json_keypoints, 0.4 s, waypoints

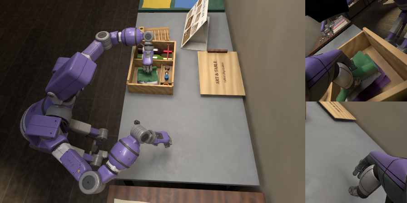R 605 -129 85, -3 -1 -100, 93 36 -4, 30, tips 15 24 124, 21 69 126, 4 69 125, -13 69 122. L 473 410 55, 0 -6 -100, -3 100 -6, 0, tips 16 -44 122, 22 -59 125, 4 -58 124, -13 -56 121. Base. Camera 656 -617 1202, -9 56 -83, 99 9 -4
{"right": {"points": [608.7, -127.8, 205.3, 581.3, -138.0, 86.2, 627.9, -120.1, 84.4], "thumb": [14.7, 24.3, 124.0], "index": [21.1, 69.5, 125.6], "middle": [3.6, 69.0, 125.3], "ring": [-12.5, 69.4, 122.0]}, "left": {"points": [473.0, 417.0, 175.2, 473.0, 419.7, 54.8, 473.5, 399.7, 56.0], "thumb": [16.2, -43.9, 122.2], "index": [21.5, -58.6, 124.5], "middle": [3.7, -57.9, 123.9], "ring": [-12.8, -55.7, 121.1]}, "base": [0.0, 0.0, 0.000]}

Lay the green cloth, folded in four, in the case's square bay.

{"right": {"points": [608.7, -127.8, 205.3, 581.1, -138.1, 86.3, 628.0, -120.0, 84.4], "thumb": [14.8, 24.0, 124.0], "index": [21.0, 69.7, 125.5], "middle": [3.6, 69.1, 125.3], "ring": [-12.5, 69.0, 122.0]}, "left": {"points": [473.2, 412.8, 173.7, 472.7, 432.0, 54.1, 473.6, 398.5, 53.4], "thumb": [14.9, -27.6, 124.4], "index": [21.4, -66.3, 124.9], "middle": [3.8, -66.0, 125.0], "ring": [-12.8, -66.9, 121.4]}}
